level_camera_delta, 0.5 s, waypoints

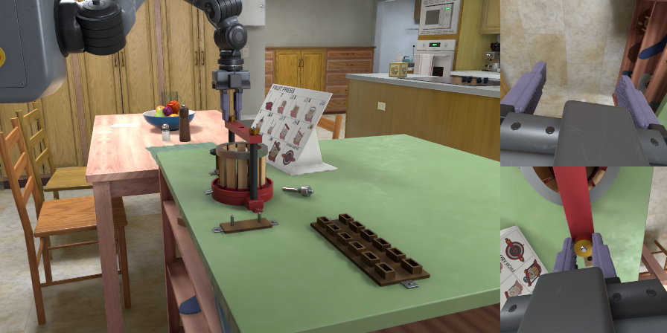R -52 182 1183, 0 100 -1, -95 -1 -32, 24. L -702 82 1336, 0 100 0, 99 0 16, 94. Base. Camera 380, 0 27 96, 100 0 0

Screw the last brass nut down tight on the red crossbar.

R499499500499624499492 L500500500 B500500500
